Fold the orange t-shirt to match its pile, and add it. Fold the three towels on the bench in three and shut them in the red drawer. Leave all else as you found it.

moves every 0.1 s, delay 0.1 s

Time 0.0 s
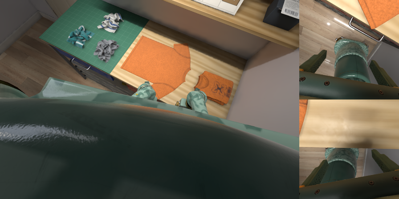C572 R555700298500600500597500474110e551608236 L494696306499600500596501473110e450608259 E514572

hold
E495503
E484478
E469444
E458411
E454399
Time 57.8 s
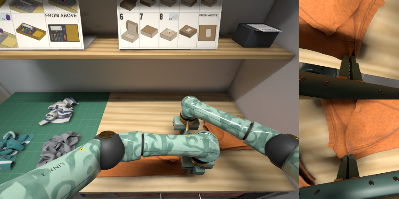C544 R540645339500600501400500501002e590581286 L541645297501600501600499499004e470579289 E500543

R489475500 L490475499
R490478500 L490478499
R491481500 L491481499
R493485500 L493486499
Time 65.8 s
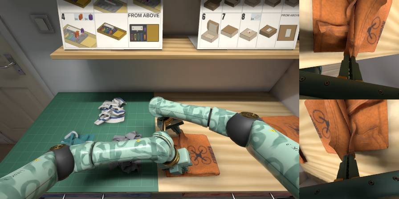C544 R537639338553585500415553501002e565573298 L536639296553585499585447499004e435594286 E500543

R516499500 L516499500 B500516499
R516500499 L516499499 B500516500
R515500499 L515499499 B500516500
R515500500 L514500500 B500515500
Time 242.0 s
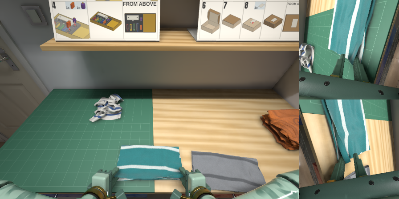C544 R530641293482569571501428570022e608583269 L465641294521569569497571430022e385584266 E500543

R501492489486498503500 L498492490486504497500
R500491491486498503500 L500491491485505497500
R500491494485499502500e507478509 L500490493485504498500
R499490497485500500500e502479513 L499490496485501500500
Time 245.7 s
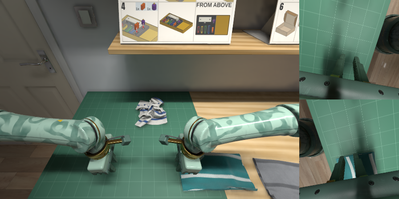C544 R525625294487599501502500600022e604553290 L466625295514599500499500400022e389554287 E500543

hold
hold
hold
R499499501500500500508 L499500501500500500508
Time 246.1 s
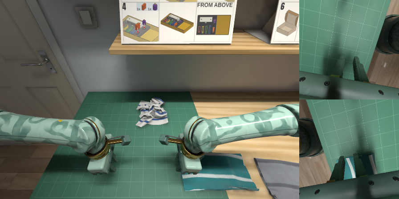C544 R525625294487599501502500600022e602553290 L466625295514599500499501400022e387554287 E500543

R500500507 L502500507500501500500
R500500516500499499500 L506500514500503501500
R499500526500498499500 L508500524500505501500
R499500533500498499500 L509500531500506501500
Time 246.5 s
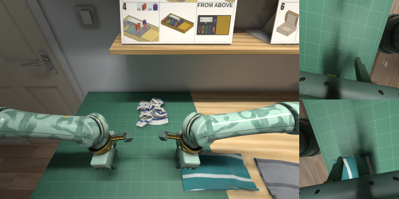C543 R524625299488599500501500600030e602553291 L467625300513599500496500400030e389554289 E500543

R499501536500498499500 L510500533500506502500
R499501536501498498500 L510501534501507502500
R499501536501498498500 L510502534501507501500
R498501536500498499500 L509502534501506501500
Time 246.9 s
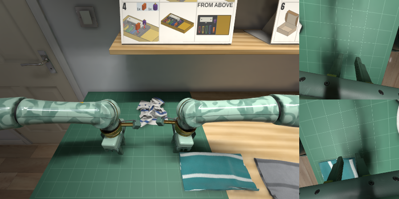C544 R524626314490599500498500600030e598552293 L471626314511599499486500401030e397554294 E500543

R498502535500498499500 L509502533501506502500
R499503536501498498500 L510502534501507502500
R499503536501498498500 L510503533501507501500
R498503535501497499500 L509504533501507501500
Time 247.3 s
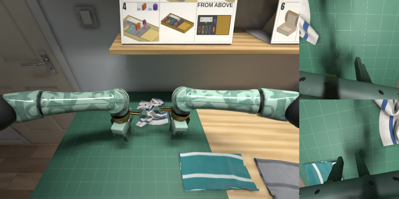C544 R524627330492600499495501600030e591553296 L476627328508600498476500403030e406555299 E500543

R498504535501497499500 L508505533501507501500
R499506535501497498500 L509505533501508501500
R498508535501497498500 L509508533502509502500
R498509534502497499500 L508510533502508501500
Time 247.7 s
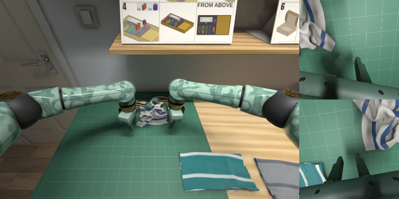C544 R523629345494600498490501599030e582555300 L480629343506600497465499406030e418557302 E500543

R498510531502497499500 L507509530502507501500
R498509527501497499500 L506509525502507501500
R499507520501498499500 L505507520502505501500
R499505514501498499500 L503505514501503501500
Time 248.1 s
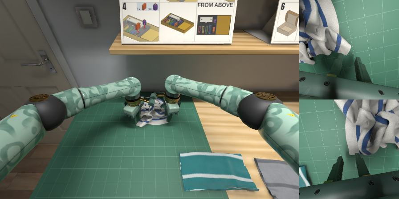C544 R523633357496600498486501599030e568559302 L483633354504600497455500411030e432561304 E500543

L501502506501502500500
R500500502 L500500501501501500500
hold
L500500500
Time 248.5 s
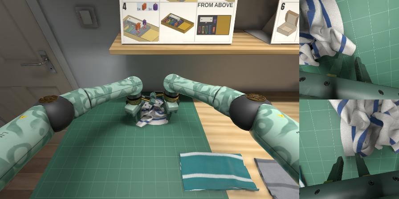C544 R523634360497600499484501599030e563560302 L483634357504600498453500412030e437562304 E500543

L500500500
R500500500 L500501500
R499505499 L500505500
R499512498 L500511499
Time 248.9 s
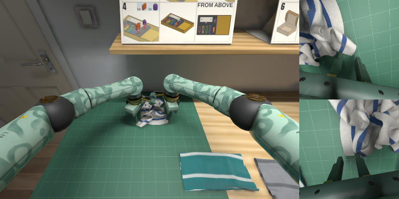C544 R523635360497600499484500599030e563560302 L483635357503600498453500412030e437562304 E500543

R500515498501501500500 L501514500
R500515498 L501515500
R499514498 L501515500
R499513498 L500513500
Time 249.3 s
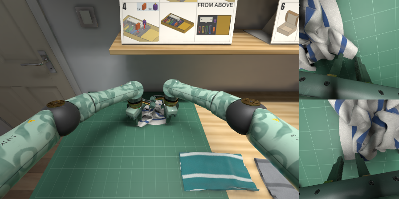C544 R522641360496600500485500599030e562564301 L483641357503600498453500412030e440565303 E500543

R499508498 L500508500
R500502499
R500500499
hold
hold
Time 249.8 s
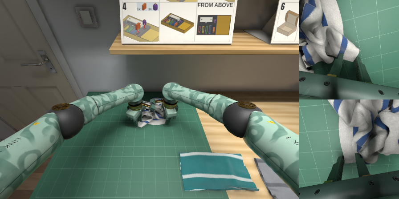C544 R522644359496600500485500599030e560566301 L483644357503600498453500412030e442567302 E500543

R500501500 L500501499
R500502500 L500502499
R500502499 L500503500
R500502499 L500502500
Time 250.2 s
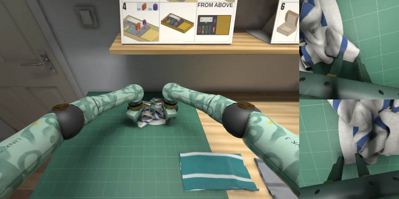C544 R522645359496600500485500599030e560566300 L483645358503600498453500412030e443567301 E500543

R500502500 L501502499
R500502500 L500503499
R500503499 L500504499
hold
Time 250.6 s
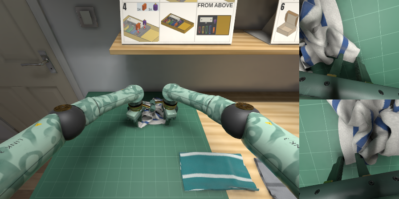C543 R522646360497600500485499599030e559567301 L484646358503600499453500412030e443568302 E500543

L500503499
hold
hold
R500502499499500500495 L500503499500500501495
hold
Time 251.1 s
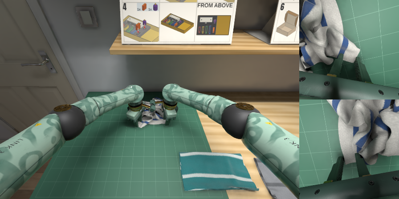C543 R522646360496600500485499599030e559567301 L483646358503600499453500412030e443568302 E500543

R500502499500500500495
R500502499 L500502498499500500495
R500502499499500500495
L500503498499500500495
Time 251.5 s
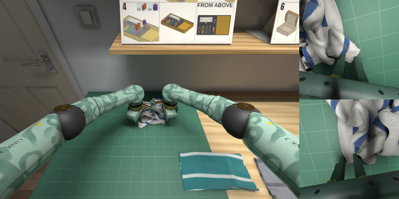C543 R522646360496600501485498599016e559567300 L484645358503600499453501412021e443568301 E500543

R500502498499499499495
R500503498 L499503498499500500495
R500503498499500500496
R500502498 L499503498500500500497
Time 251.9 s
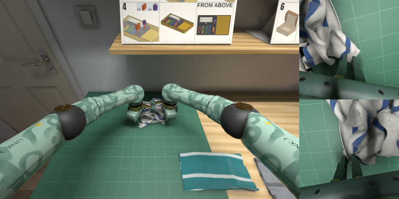C543 R522645360497600501484499599009e558567300 L484646358503600499453500412012e444568302 E500543

R500502498499500500497
L499503498499500500497
R499503499500500500497
hold
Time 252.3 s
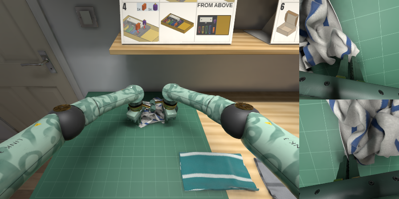C543 R522645360497600500485499599002e559567300 L484646358503600499453501412007e443568302 E500543

hold
R499502498 L500503499499500500497
L500503499499500501504
R499502499499500501504 L499503499500500501504
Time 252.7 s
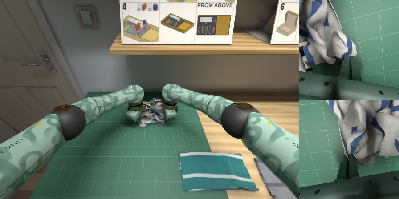C543 R522645360497600501485499599002e559567300 L484646358503600499453500411003e443568302 E500543

R499503499
hold
hold
R499502499
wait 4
R500495496502500500500 L499496496501498499500
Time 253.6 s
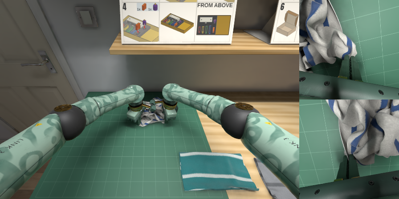C543 R522645360497600500485499599003e559567300 L484646358503600499453500412002e443568302 E500543

R500487493504501501500 L498488493503496498500
R502475489506502501500 L497476490505494497500
R503467485507503502500 L496467487507492496500
R504464483509503502500 L495464486509490496500
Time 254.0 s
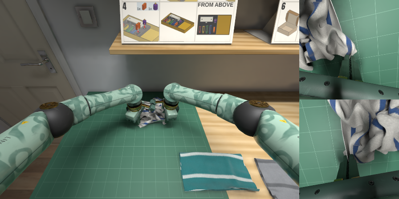C544 R522640357496600506487493599003e569563300 L483640355505600504458506409002e433565302 E500543

R504465483510503502500 L495465485509490496500
R504465483510503502500 L494465485509490496500
R505465484510503502500 L494465486510490496500
R505464484510504502500 L494465486510490497500
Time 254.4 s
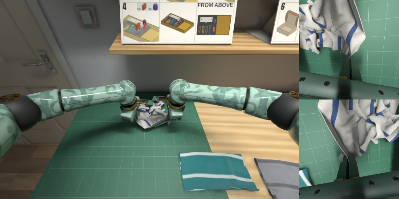C544 R524625350494598521492478597003e586555298 L481625350510598520472521406002e415558301 E500543

R504464485510504502500 L494464487510490497500
R504464486510503502500e519479493 L493464488510490497500
R503464488511503502500 L492464489510490497500
R502463490511503502500 L492463491510491497500
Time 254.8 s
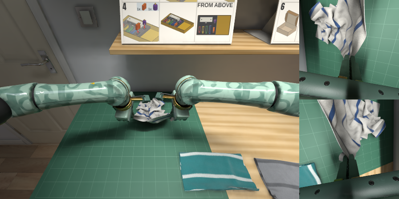C544 R526610344492593536497463593003e596547295 L478610344511593536487537408002e405550299 E500543

R501463491510502502500 L493463492510494497500
R500462493509501501500 L493462493510497498500
R499462493509499501500 L493461494509499498500
R498461493509499501500 L492462494509501498500
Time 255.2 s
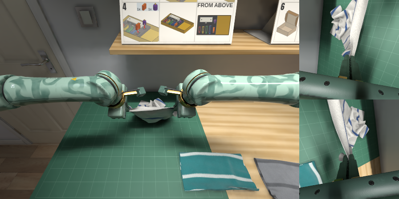C544 R526594340491586550501449586003e601539292 L475595341511586550498551414002e399542297 E500543

R499462494509499501500 L492463494509501499500
R499461495509499501500 L491461495509501499500e487479490
R500461496509499501500 L491461496509501499500
R500460497509499501500 L490461497509501500500
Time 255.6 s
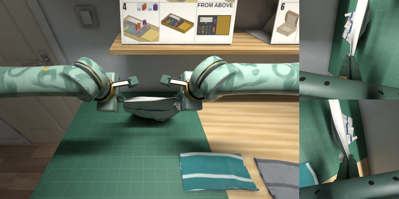C544 R525578337487578561501438579003e603532290 L473578338515578561498562421002e393535293 E500543

R501460498509500501500 L490461498509500500500
R502460499510500500500 L490461499509500500500
R503460500510500500500 L490461500509500500500
R504459501509500500500 L491460502509500500500
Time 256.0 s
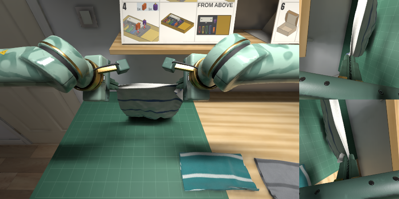C544 R523561336484569571500428570003e604525288 L470561337519569570498572430002e388528288 E500543

R506459503509501500500 L491460504509499501500
R507460505509502499500 L491460506509498501500
R508460507509502499500 L491460507509498502500
R509462508508502498500 L490463508508497502500
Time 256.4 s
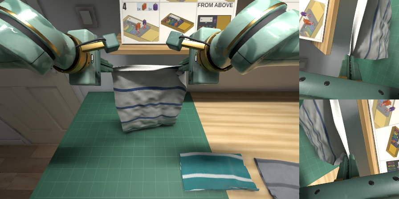C544 R523544336481559579501420560003e605518286 L469544337522559578499580440002e386522285 E500543

R510468508507503498500 L491468508507497502500
R511475508506503499500 L491475508505497502500
R511482506504503499500 L491483506504497502500
R510490504 L491491504
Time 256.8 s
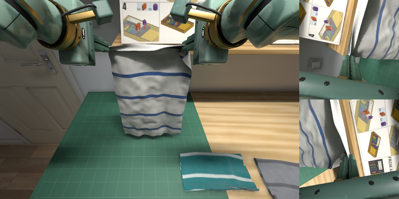C544 R523531339481551584500415552003e605514284 L469531340522551583499585448002e386518284 E500543

hold
hold
hold
hold
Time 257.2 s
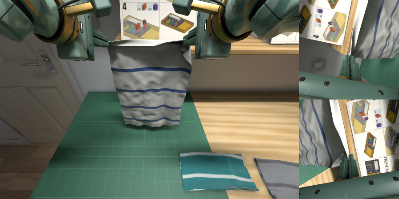C544 R524528339480550585500414551003e606514283 L469528340523550584498586449002e387517284 E500543

hold
hold
R506499502 L493499502
R504499502 L496500502
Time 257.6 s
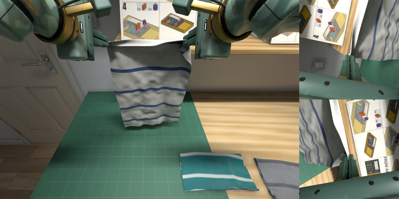C544 R524528339480550585500414551003e605514283 L469528340523550584498586449002e387517284 E500543

R502499502 L498500502
R500499502 L500500502
L500499501
hold
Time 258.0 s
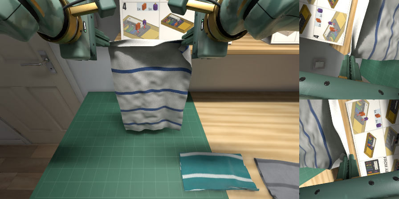C544 R523528340483550585501414551003e604512284 L470528341520550584499586450002e388516285 E500543

R501500500 L498500500
R501500500
hold
hold
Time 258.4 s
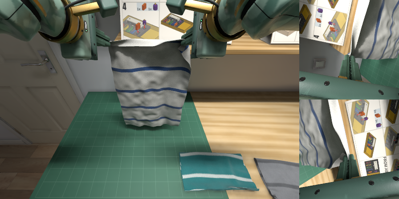C544 R522528340483550585501414551003e603512285 L470528340520550585499586450002e389516285 E500543

hold
hold
hold
hold
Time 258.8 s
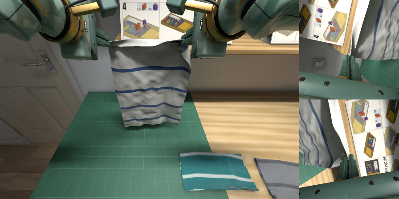C544 R522528340483550585501414551003e603512285 L470528340520550584499586450002e389516285 E500543

hold
hold
hold
B497503500
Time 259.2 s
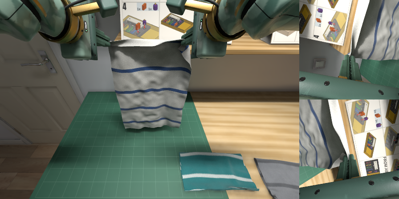C544 R522528340483550585501414551003e603512285 L470528340520550584499586450002e389516285 E500543

B490510500
B482518500
R499498497501501499500 B476524501
B473525501
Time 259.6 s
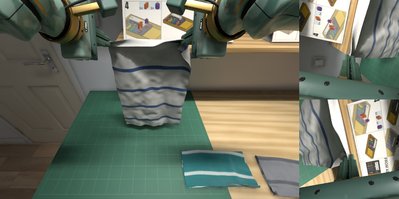C544 R522529340483550585501414551003e603512284 L470529340520550584498586449002e388516285 E500543

B474524500
B480520500
B488511500
hold
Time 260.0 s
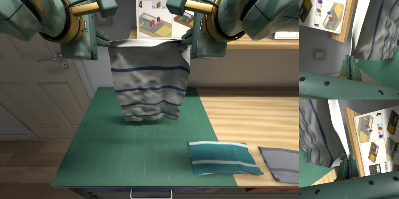C543 R523528340483549586500413550003e604512285 L470528341520549585499586450002e389516286 E500543

hold
hold
hold
hold
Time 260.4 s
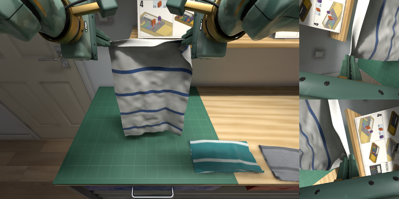C544 R523528340483549585501413550003e603512284 L470528340520550584499586449002e388516285 E500543

hold
hold
R502500501
hold
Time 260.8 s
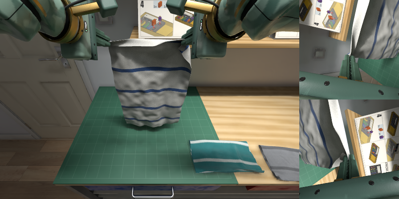C544 R523528340483549585501413550003e603512284 L470528340520550584499586450002e388516285 E500543

hold
R500500499500500500500 L500500499500500500500
R501500503 L502500503
R505501514500501500500 L507501514
